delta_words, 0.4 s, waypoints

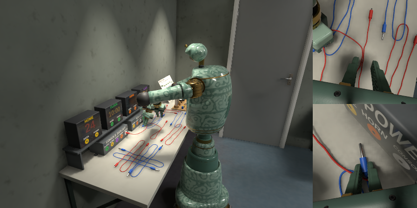R -120 737 1475, -33 90 -27, -62 1 79, 12. L 20 616 1396, 15 93 35, 92 0 -40, 26. Base. Camera 753, -1 34 94, 100 2 0

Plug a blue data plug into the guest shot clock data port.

R right 3 up 11 away 2 close 12 L right 0 B500500500
